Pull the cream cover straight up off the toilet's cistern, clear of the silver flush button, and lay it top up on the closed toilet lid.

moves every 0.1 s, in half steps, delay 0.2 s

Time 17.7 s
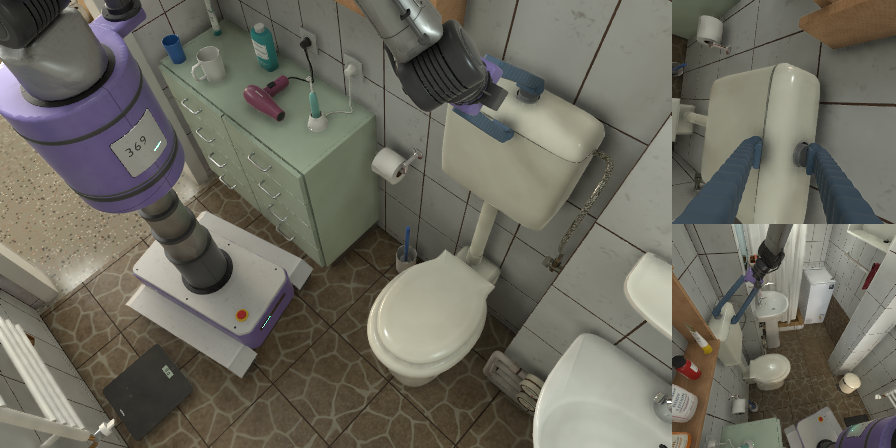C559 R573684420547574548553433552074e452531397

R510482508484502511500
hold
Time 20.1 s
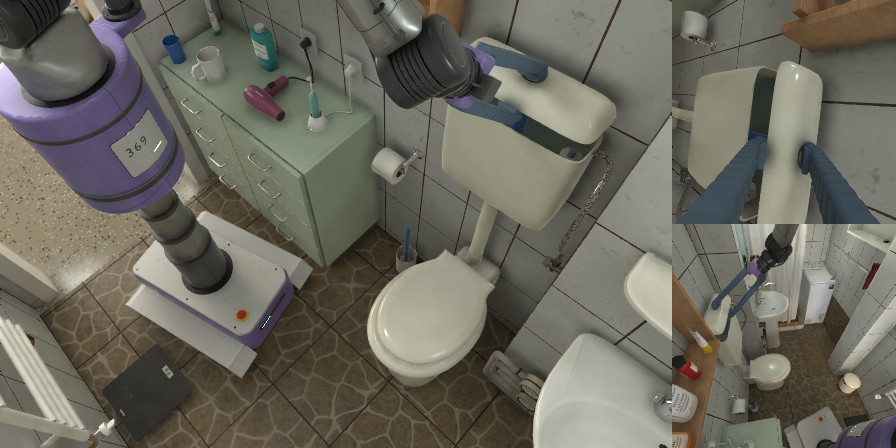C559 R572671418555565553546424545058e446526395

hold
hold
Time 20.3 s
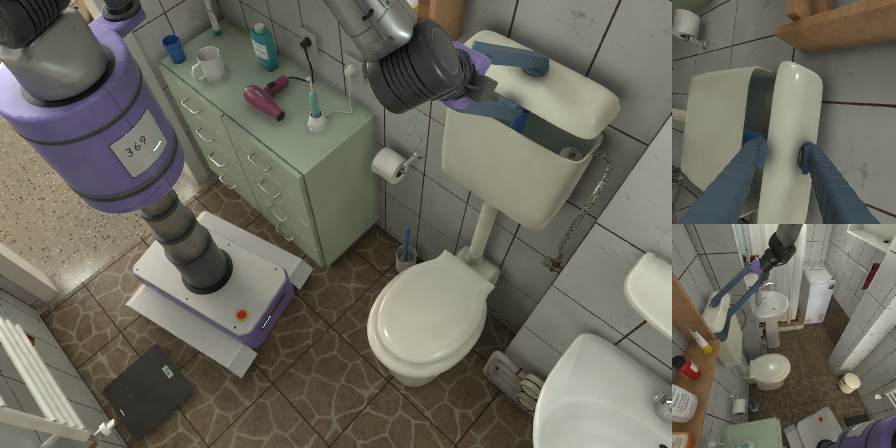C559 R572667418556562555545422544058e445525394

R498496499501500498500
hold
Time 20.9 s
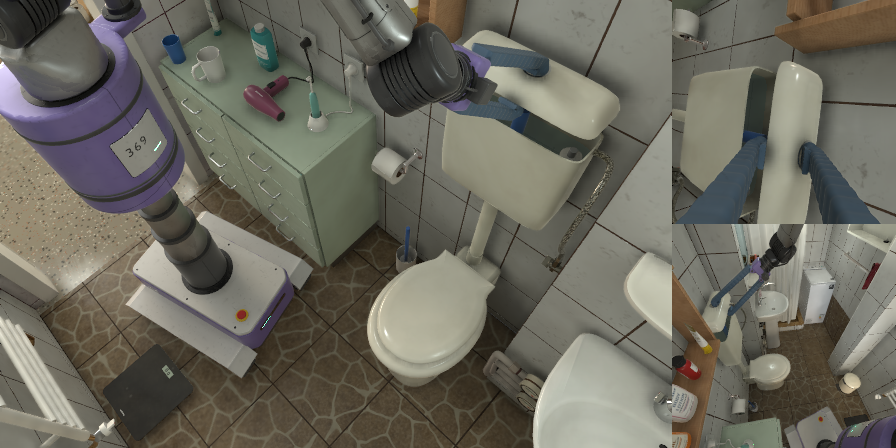C559 R571668417556562555544422544058e444525393

R437498430500498500500
R423512415
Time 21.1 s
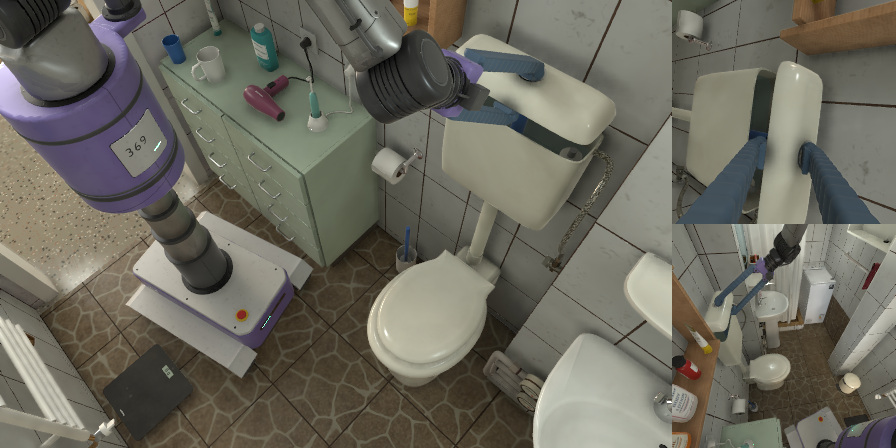C559 R568667414556562555544421543058e443524392

R417530409497498501500
R420556412494500504500
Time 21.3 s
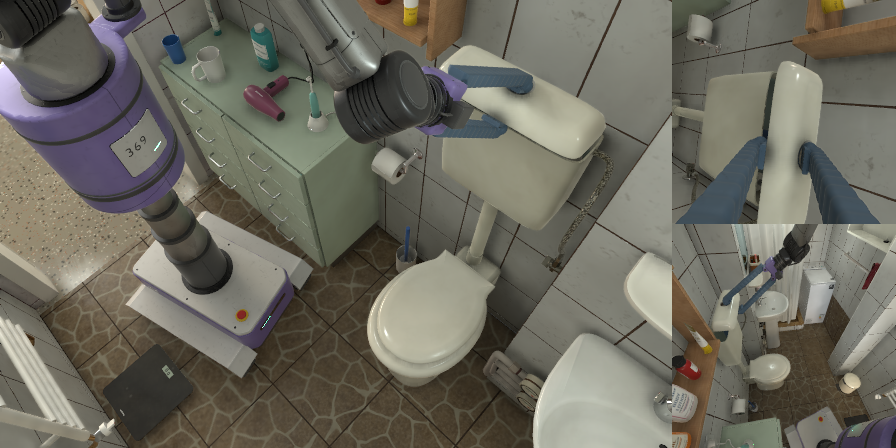C559 R558669403556562555543421544058e438524384

R431582424490500509500
R446604442486500516500
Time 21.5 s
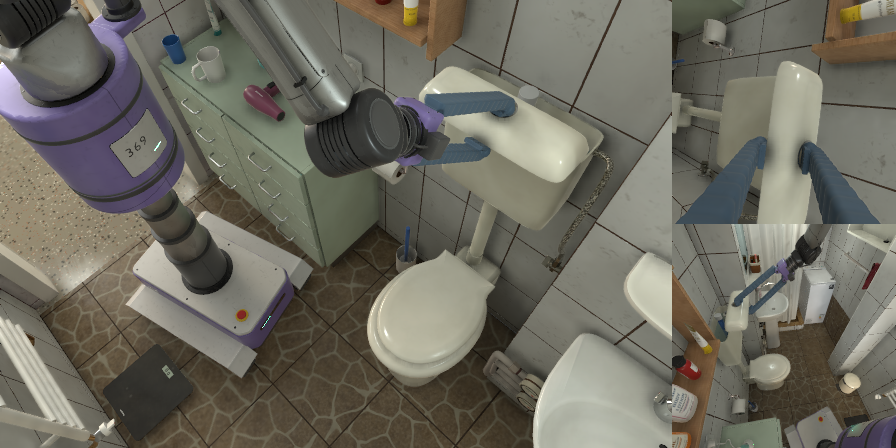C559 R551672395556562555543422545058e436524380

R460618455481500519500
R470628471482500517500
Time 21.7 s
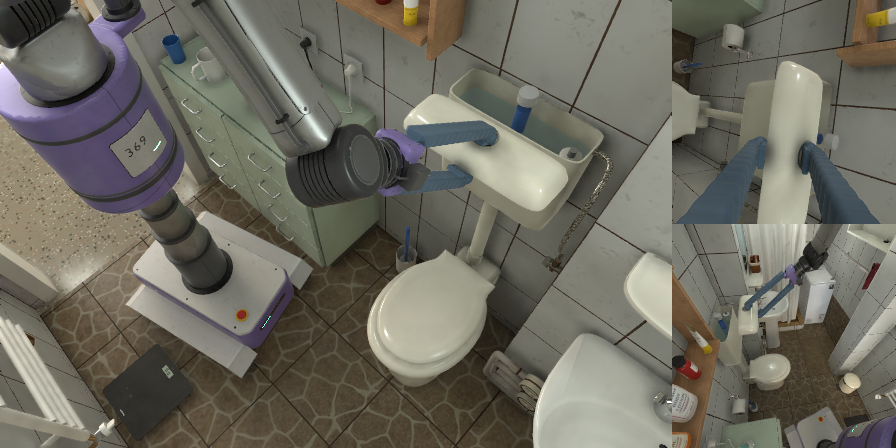C559 R545682387553566553546425547058e434527374

R479630480485500512500
R486632485491500508500
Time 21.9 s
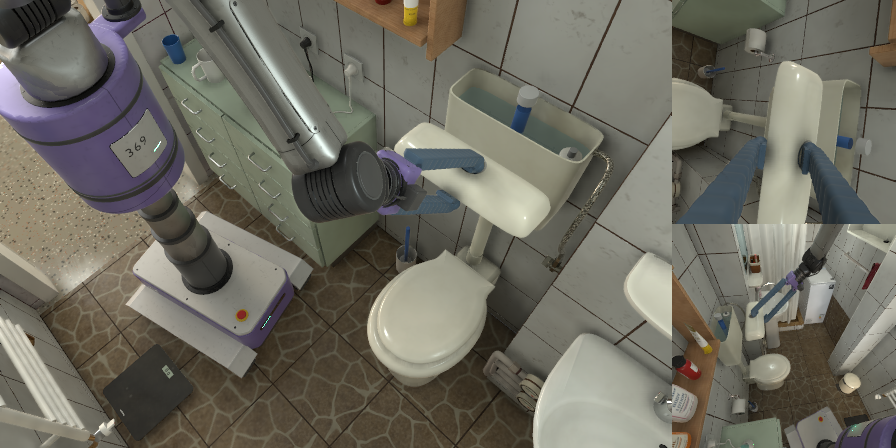C559 R541696383548573548551432552058e437532372

R489632490
R492632493
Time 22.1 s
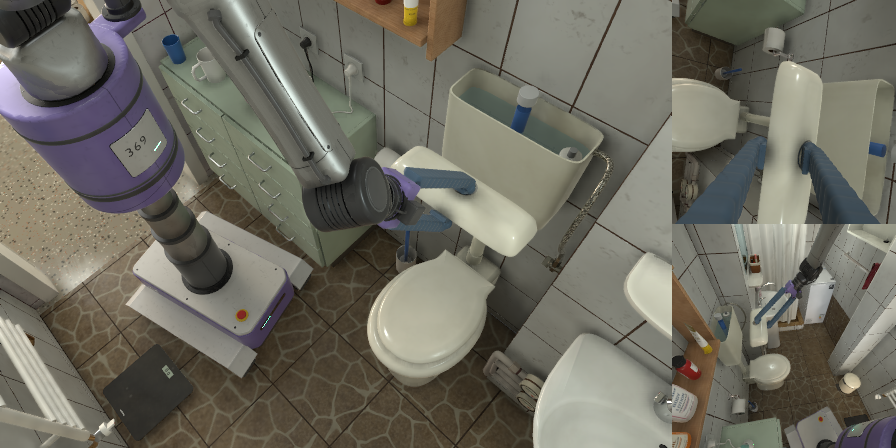C559 R539710381545577545554436555058e441538370

R493632496
R494632498499506497500
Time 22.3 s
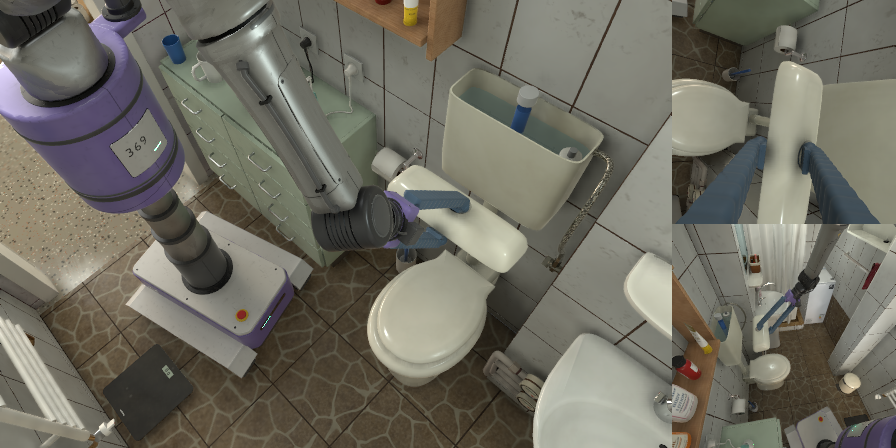C559 R538726380544578545554437556058e446548367

R496632501498510499500
R495632503498514499500
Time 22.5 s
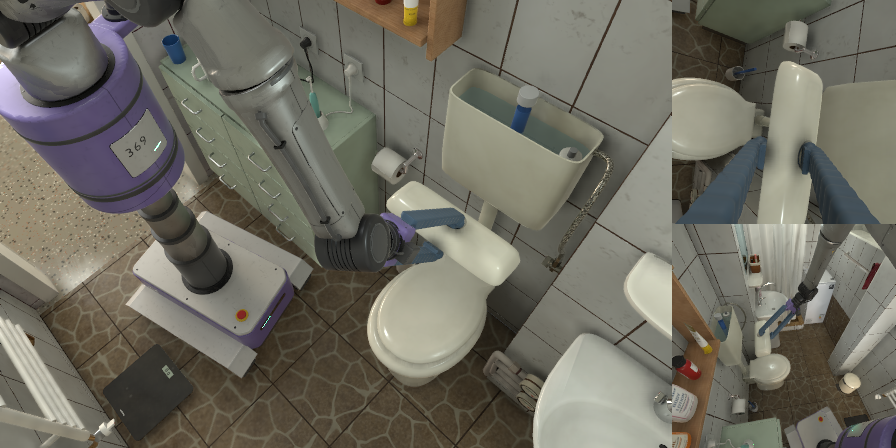C559 R538744379545577545555437555058e452565361

R496630505500518500500
R496632507500522500500
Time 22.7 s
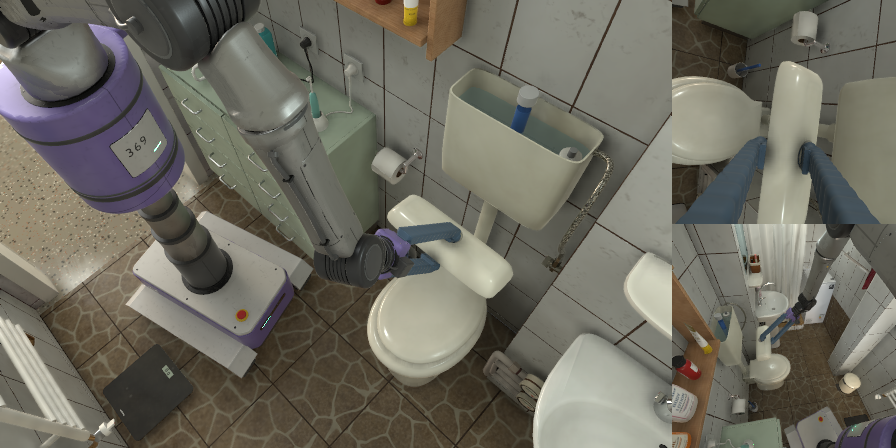C559 R537755379546578543556437553058e453571360

R494632506498522499500
R495630509498522499500
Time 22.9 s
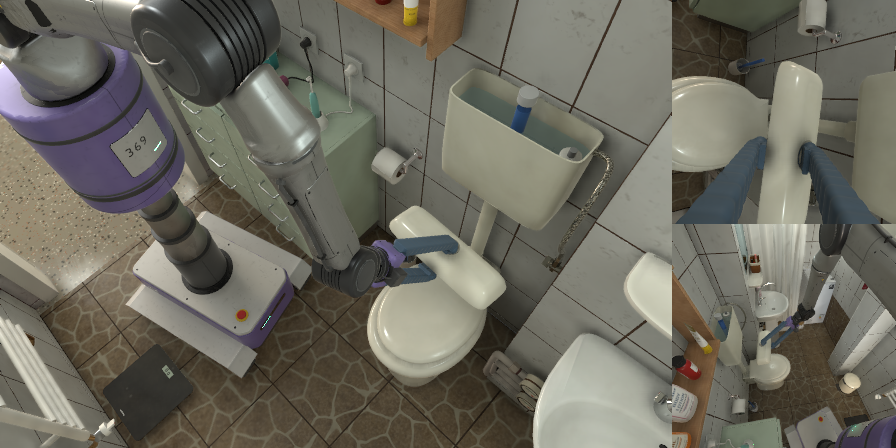C559 R537770380549577540560437549058e456583359

R497630509500522500500
R499632510500522500500
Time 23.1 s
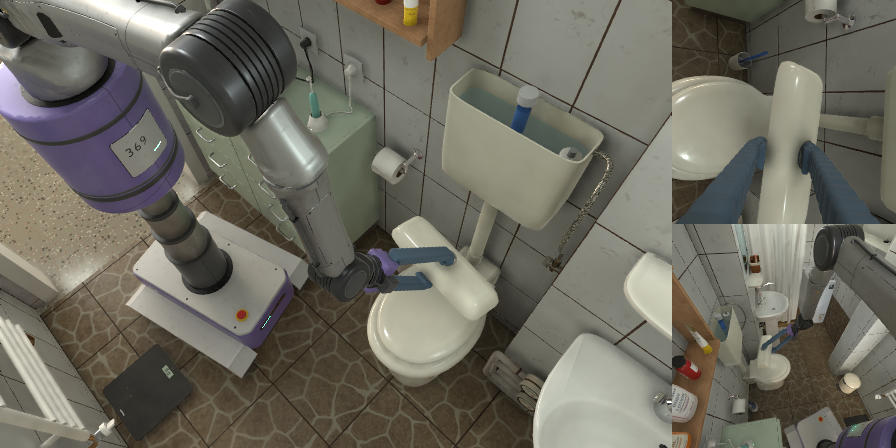C559 R537785380552577535564437544058e459595358

R499630508498520499500
R498630506498516499500
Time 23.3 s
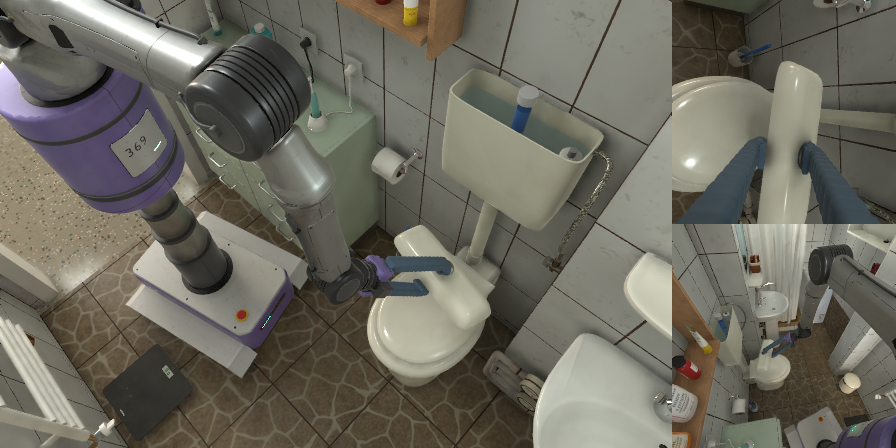C559 R536800381555577532567437538058e461608359

R499626504498512499500
R501608503498508499500
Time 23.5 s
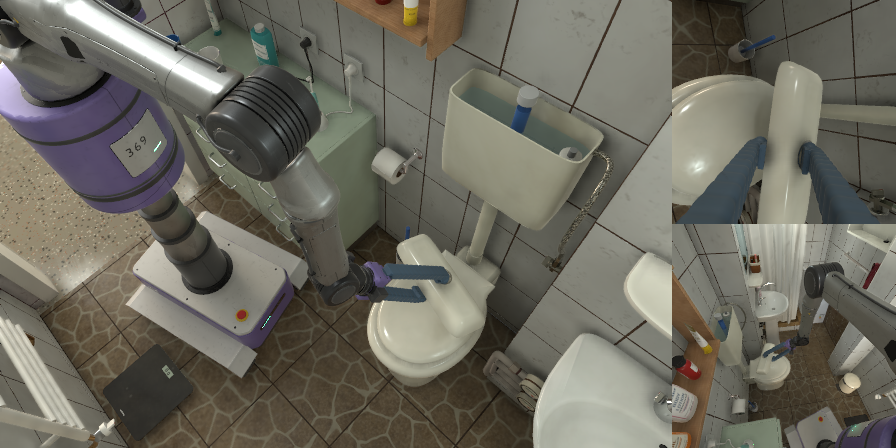C559 R536814382557578528570437534058e463622361

R501584503
R502562501
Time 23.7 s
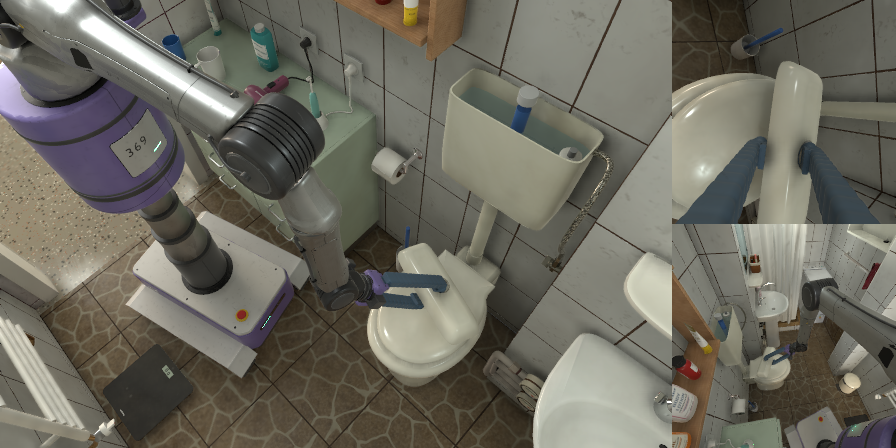C559 R536828382557578526571437531058e463636363

R502546501499502497500
R500534500
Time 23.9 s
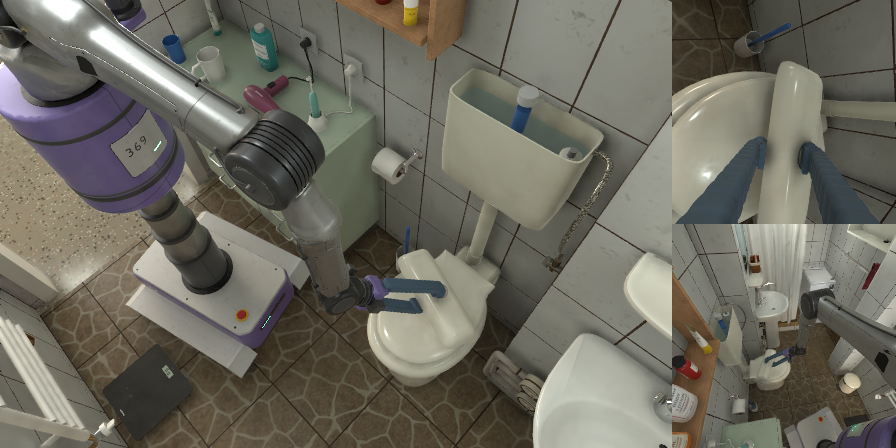C559 R536837383557578525571437531058e462646365

R498526499
R500520500
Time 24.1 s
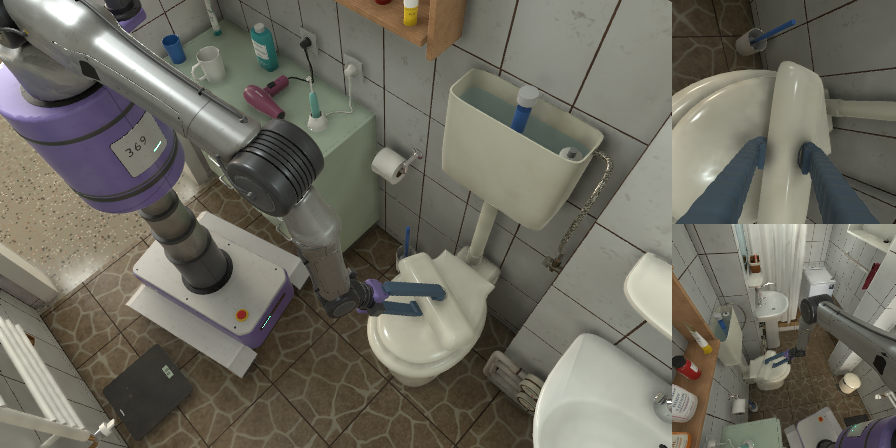C559 R536842383558578525571437531058e461652366

R500514500
hold
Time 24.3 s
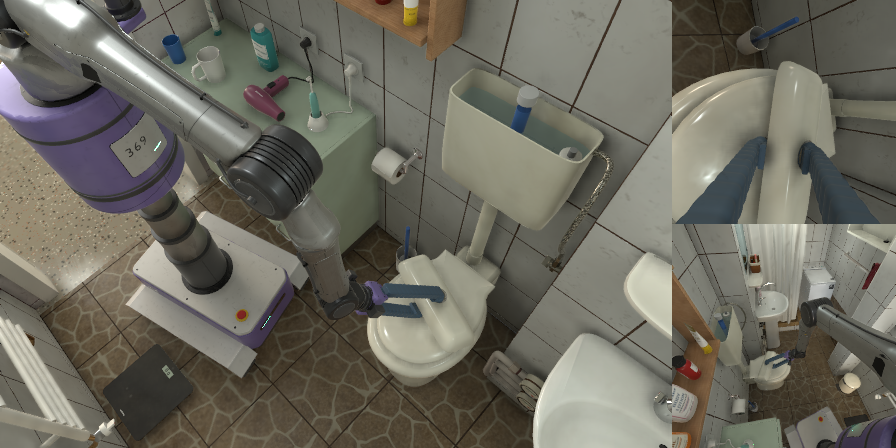C559 R536846383558578525571437531058e459658367

hold
hold
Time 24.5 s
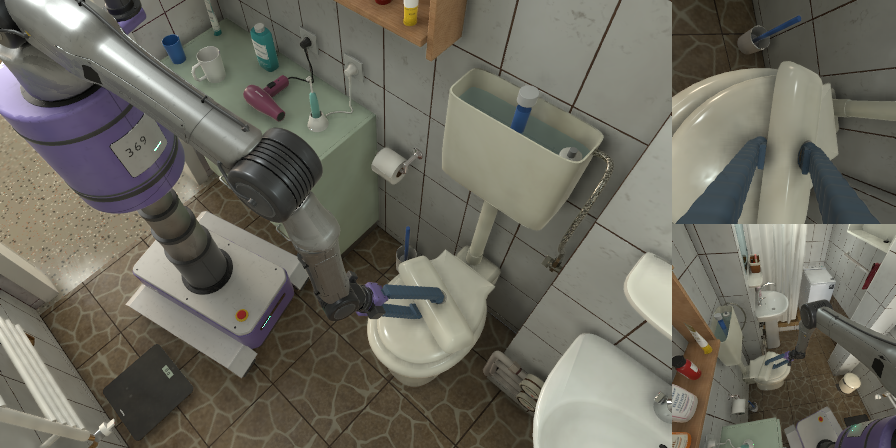C559 R536847383558578524571437531058e459659367

hold
hold
hold
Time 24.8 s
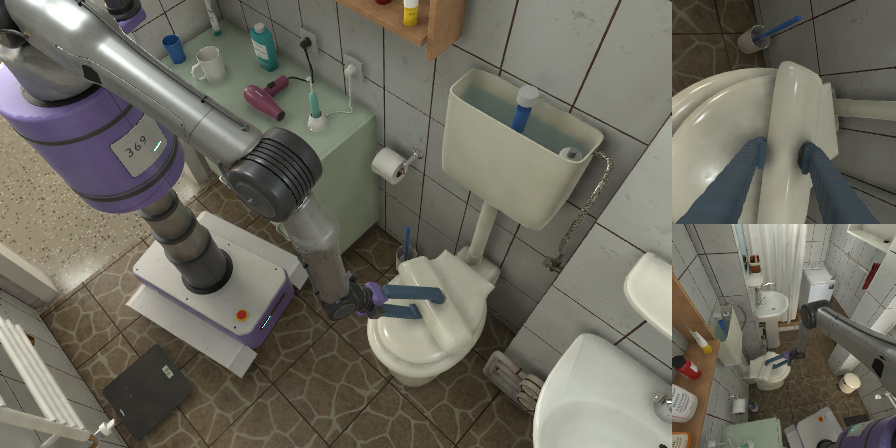C559 R536847383558578524571437531058e459659367

R501496498
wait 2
R498494499
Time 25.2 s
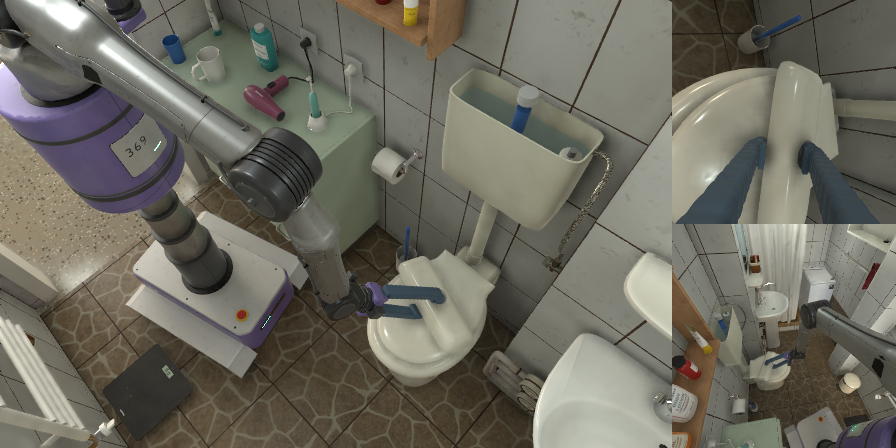C559 R537847383558578524571437531058e459659367

hold
hold
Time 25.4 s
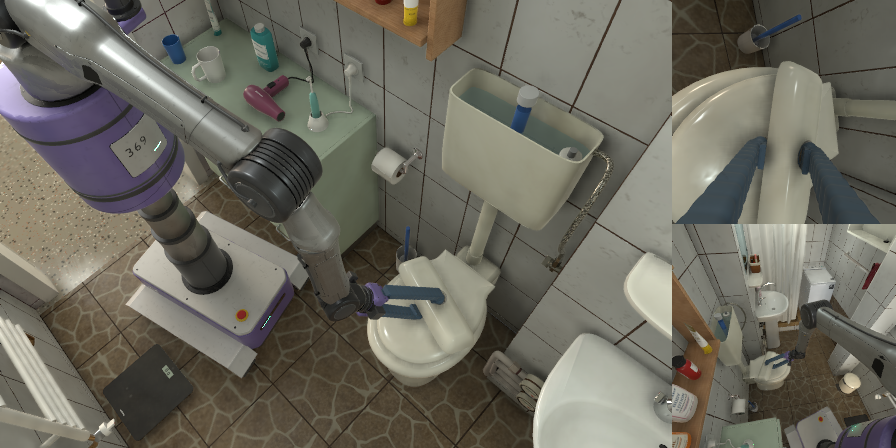C559 R537847382558578524571437531058e459659367

R500500500
R500506500
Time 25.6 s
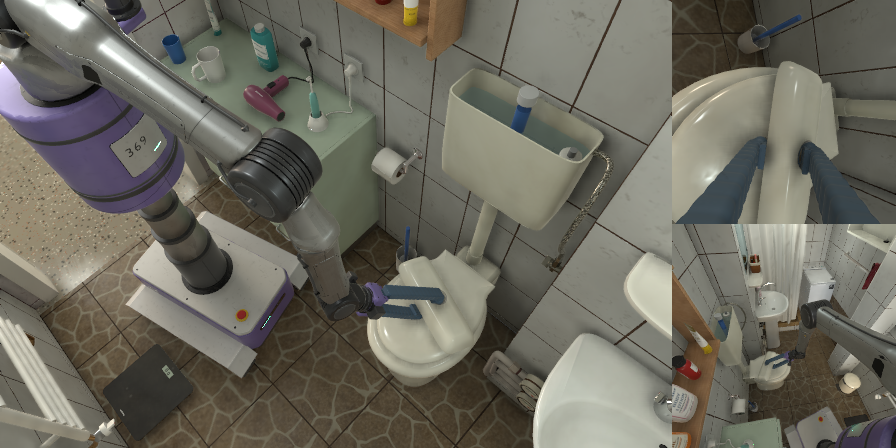C559 R536847382558578524571437531058e459658367

R498506499
hold
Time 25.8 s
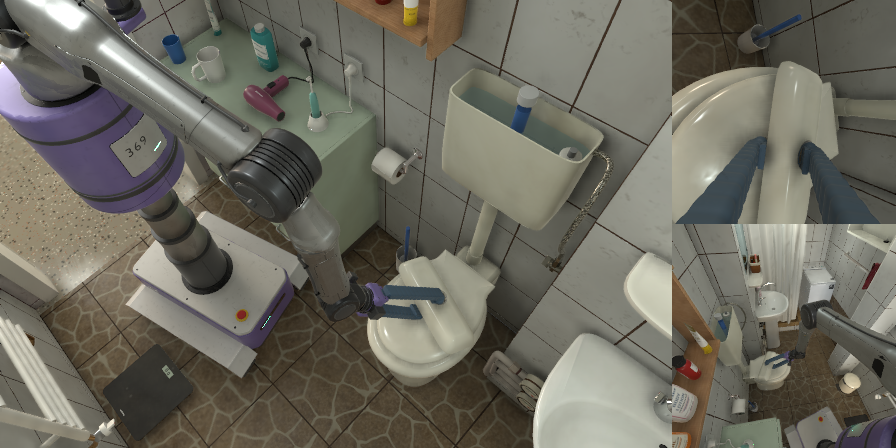C559 R537847382559577525571436531058e458660367

hold
R501498503499500502510
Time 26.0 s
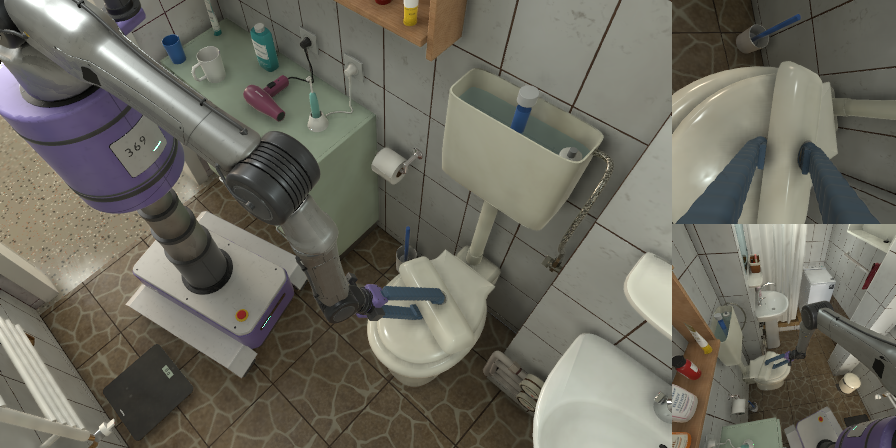C559 R537847382559577525571436531058e458660367

R505492504497500503520
R501492503496500505500
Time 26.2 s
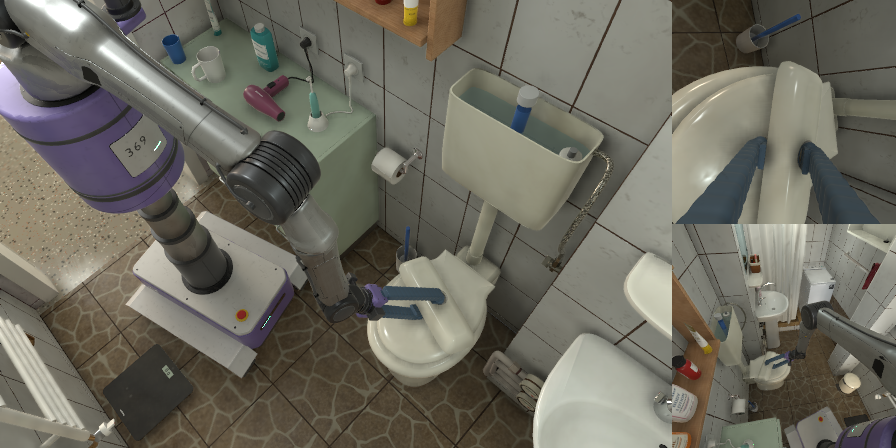C559 R537847382559577525571436531058e458660367

R496498501495500509500
R496502501496500513500
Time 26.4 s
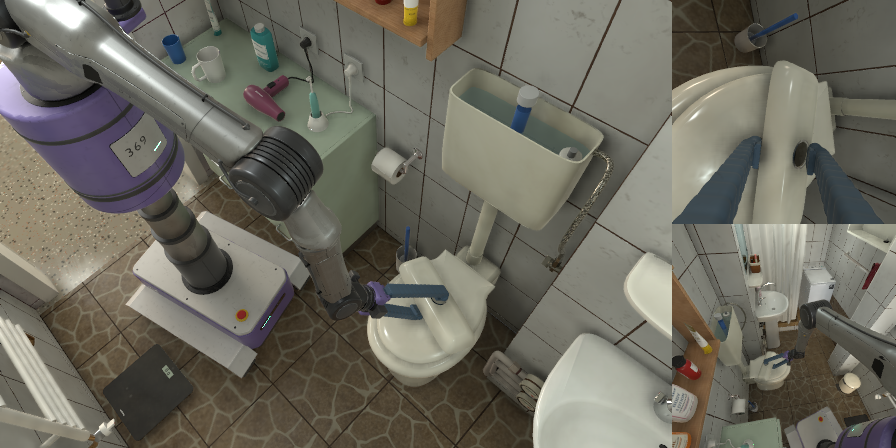C559 R538846383558578524571437531076e460658368

R496502501492500516500
R494504498492500516500
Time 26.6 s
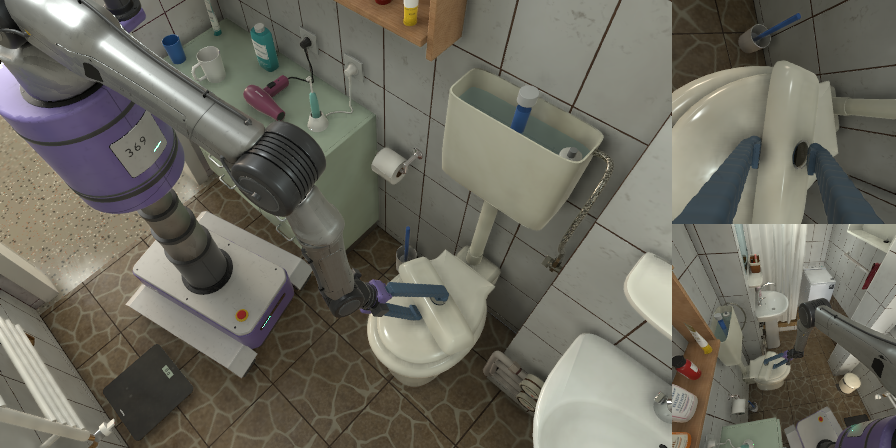C559 R538846383556580523573440532078e461657369

R492504497492500516500
R492504497493500515500
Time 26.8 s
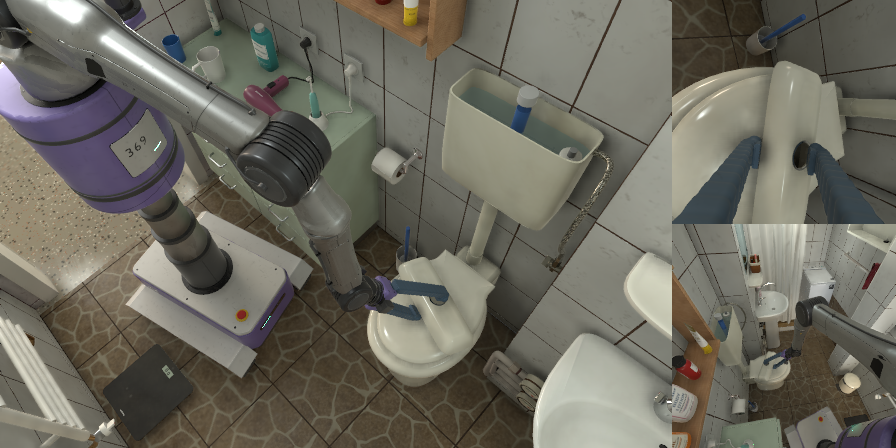C559 R537847383550584521577445533078e464654371

R491502495494500513500
R487498494
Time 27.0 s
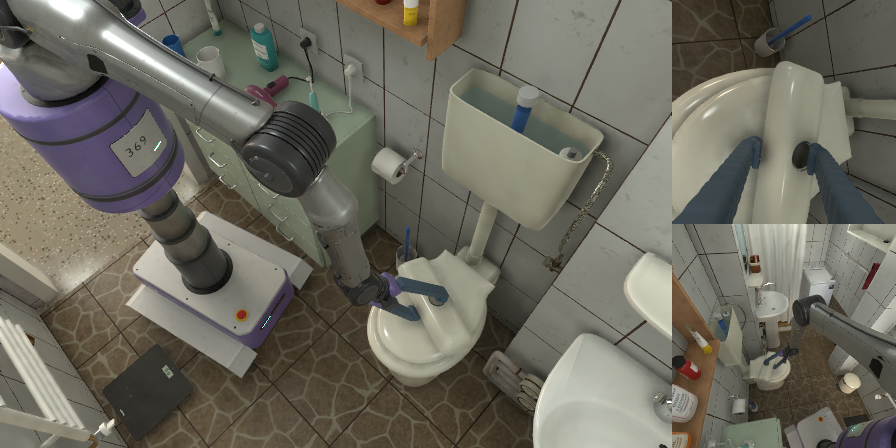C559 R537848383544588518581452535077e467651375

R485494493499500504500
R482488492
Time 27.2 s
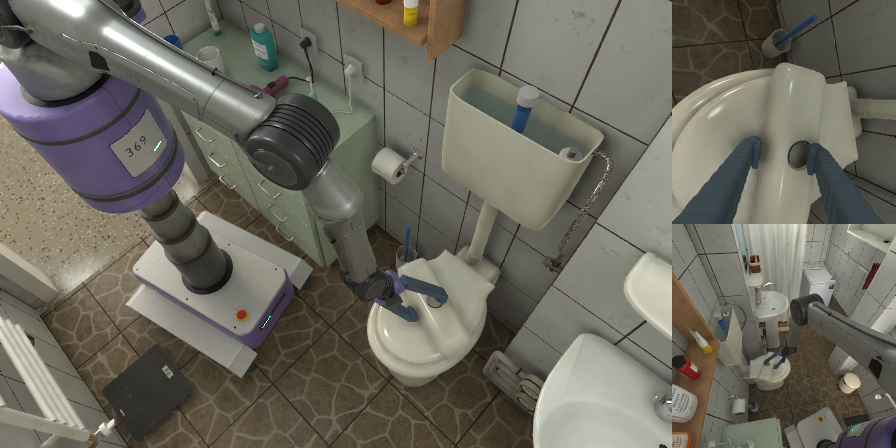C559 R536848382542589517582455535078e468650376

R480478491
R472464490
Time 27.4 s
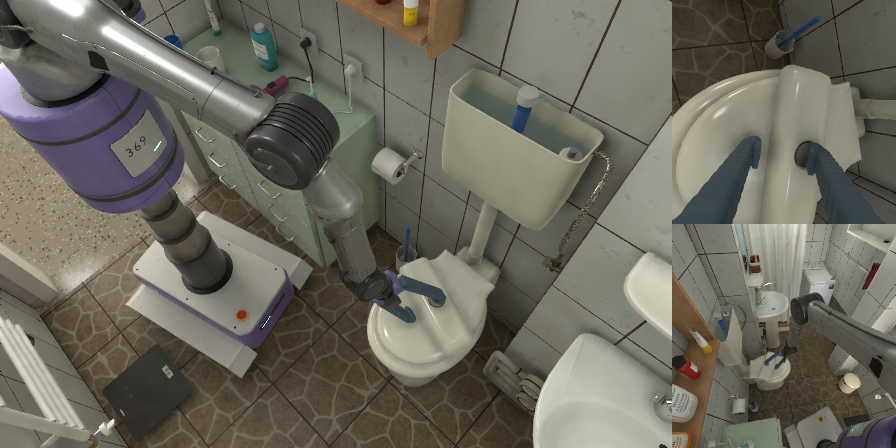C559 R534847381541590517583456535078e468648375

R466448488
R460432487
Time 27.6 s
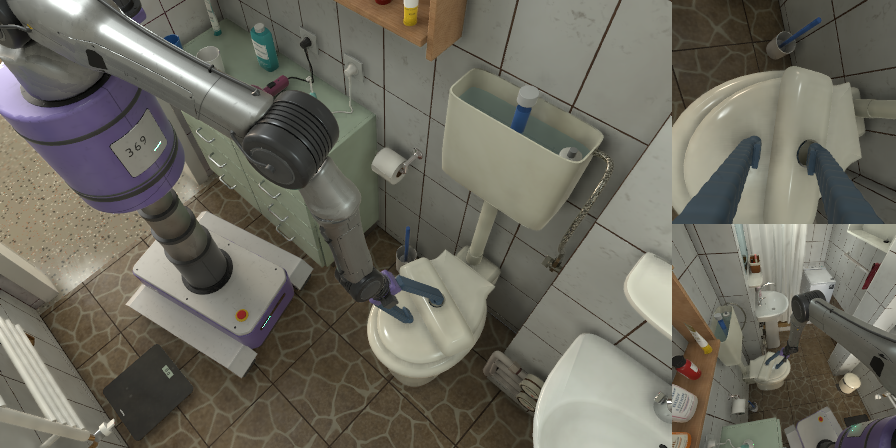C559 R532845380541590517582456535078e468646374

R455422485
R455422483
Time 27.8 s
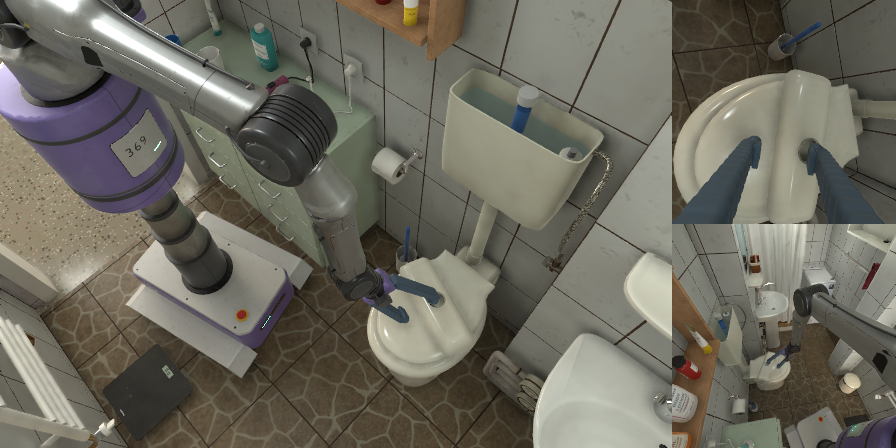C559 R528839379541590516582456535078e467640372

R458430486502498501500
R468446489
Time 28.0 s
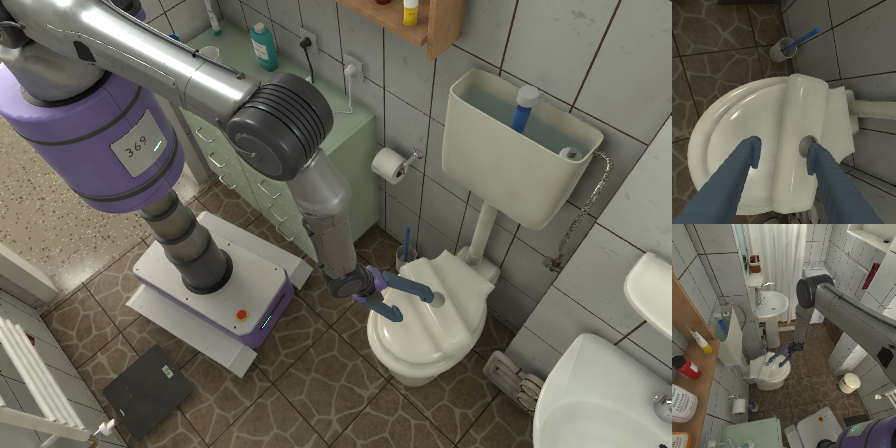C559 R523831376542590516582456535078e467632368

R479462495
R490480499
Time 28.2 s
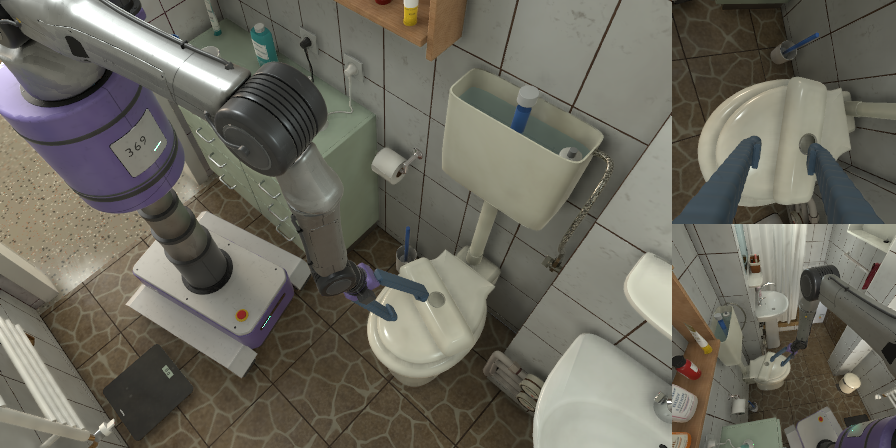C559 R519824375542589516582455536078e465624364

hold
hold
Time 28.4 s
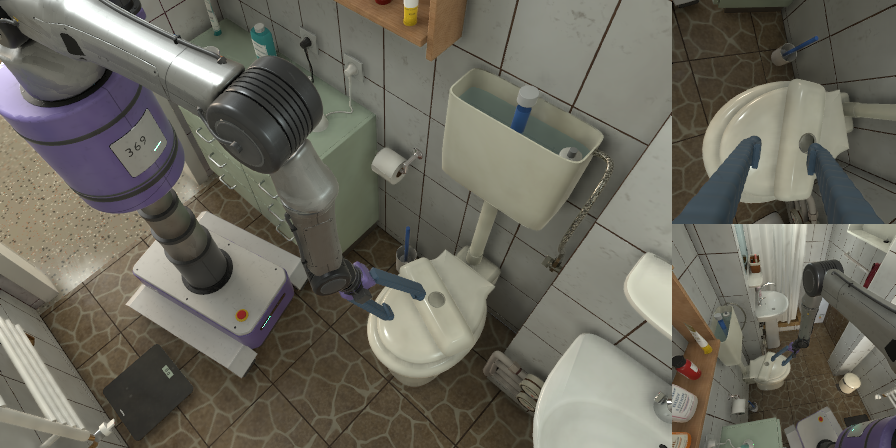C559 R517821374542589516582455536078e464620363

hold
hold
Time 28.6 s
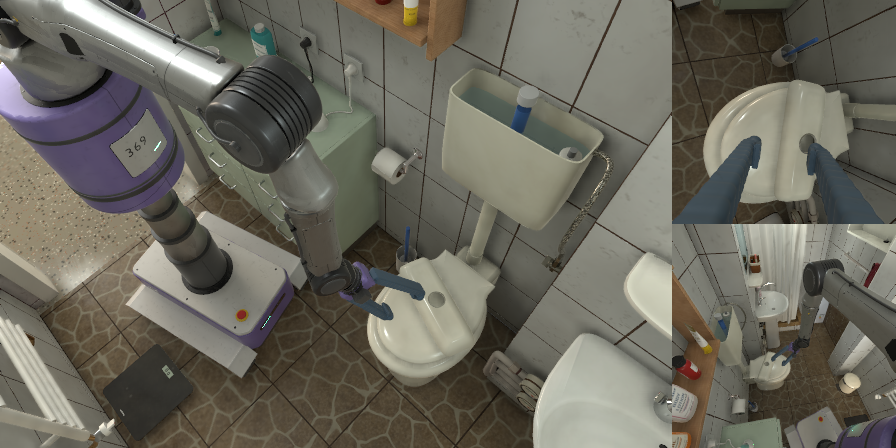C559 R517821374541590517582455536078e464619362

hold
hold
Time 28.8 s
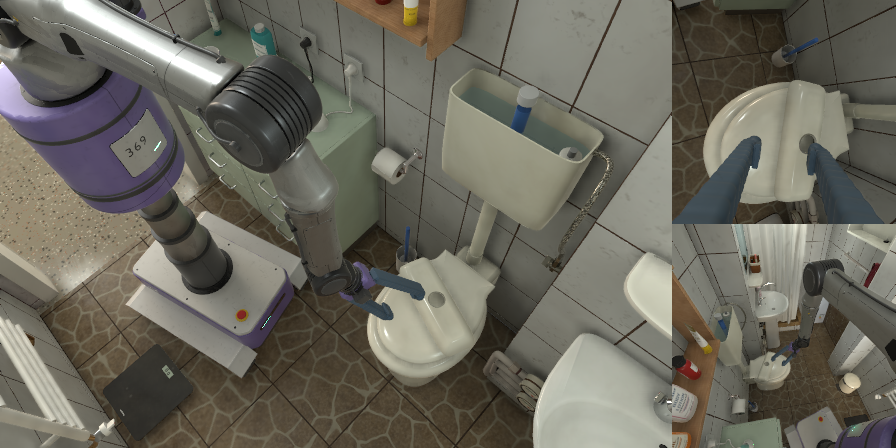C559 R517821374541590517582456536078e464619362

hold
hold
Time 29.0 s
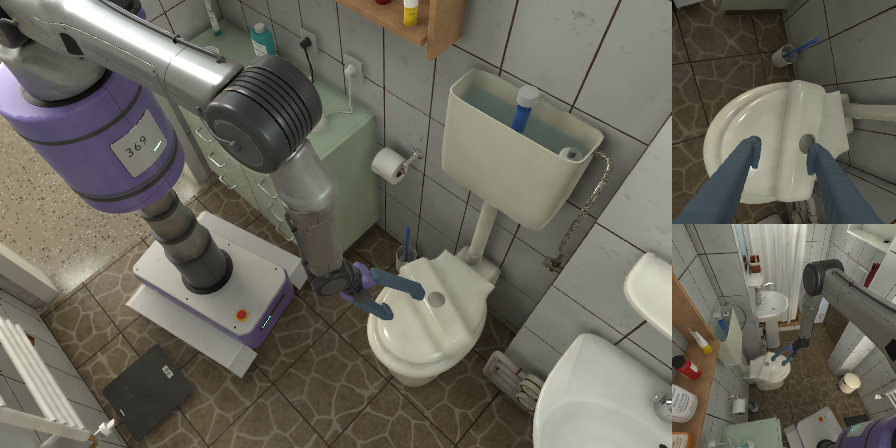C559 R517821374541590517582456536078e464619362

hold
hold
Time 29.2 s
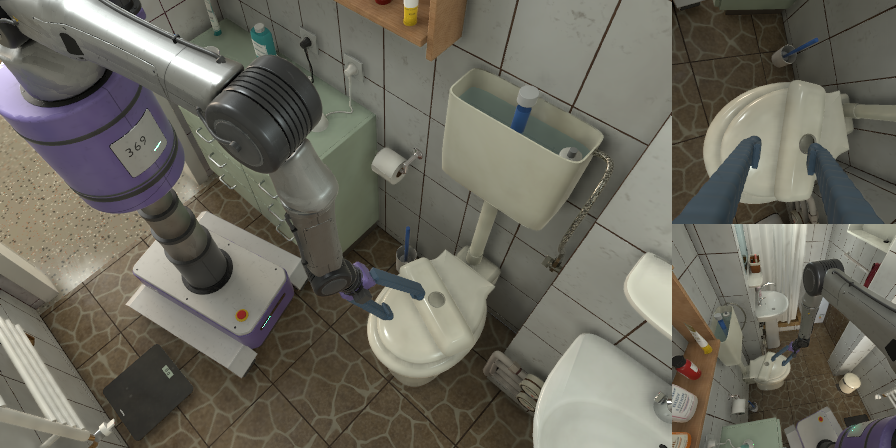C559 R517821374541590517582456536078e464619362

hold
hold
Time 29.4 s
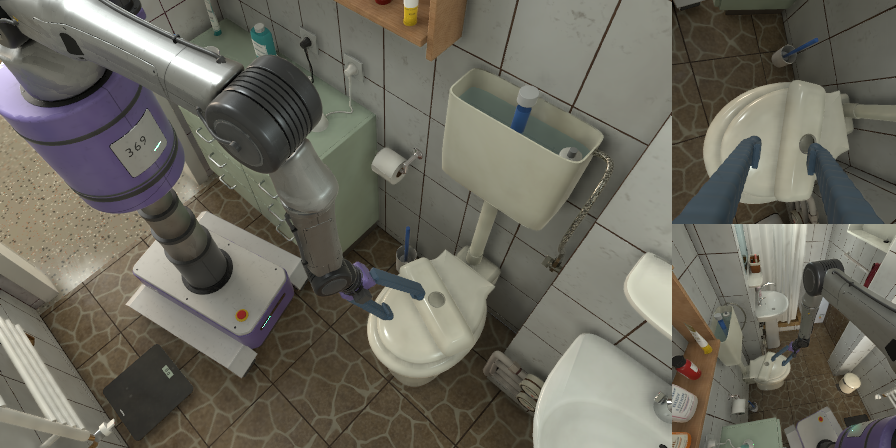C559 R517821374541590517582456536078e464619362

done
